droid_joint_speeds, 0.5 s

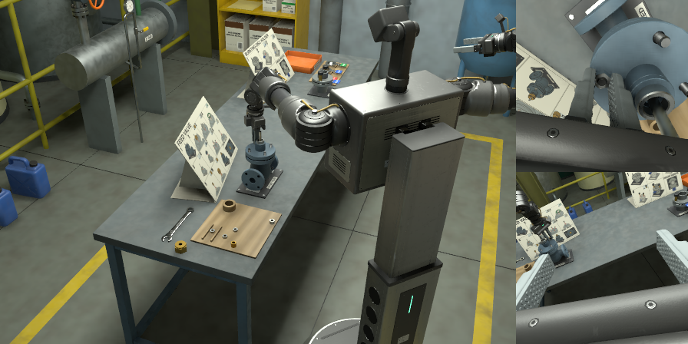R joints 91 125 -63 123 -35 38 -82, 334 -521 1393, 82 49 -29, 50 -87 -4, 110. L joints 90 -3 -136 37 -58 35 -137, 683 160 981, 0 0 -100, -99 11 0, 16. Torso joints 870. Base. Camera -1101 979 2118, 76 -35 -55, -42 -91 0

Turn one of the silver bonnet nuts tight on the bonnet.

[0.00, 0.00, 0.00, 0.00, 0.00, 0.00, 0.00, 0.00, -0.04, -0.02, 0.08, -0.12, -0.11, -0.03, 0.30, 0.72, 0.000, 0.000, 0.000, 0.000]
